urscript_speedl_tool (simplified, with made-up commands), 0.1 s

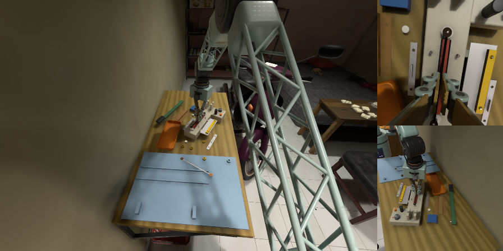R 70 670 812, -3 100 -6, 86 0 -52, 3. Camera 760, 0 68 74, 100 0 0

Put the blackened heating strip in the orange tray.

speedl(in_tool([-0.003, 0.000, -0.048, 0.00, 0.00, 0.00]), a=5)
rq_move(255)
